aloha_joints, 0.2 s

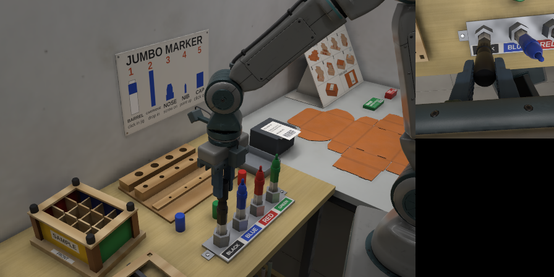R joints 17 13 27 123 -8 46 33, 444 53 157, 0 0 -100, -30 -95 0, 24. Torso joints 512. Camera 204 667 652, 36 -79 -49, -91 -41 0
[0.291, 0.222, 0.477, 2.149, -0.143, 0.803, 0.582, 0.22, 0.512]

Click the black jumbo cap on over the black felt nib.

[0.281, 0.246, 0.469, 2.164, -0.162, 0.766, 0.599, 0.01, 0.512]
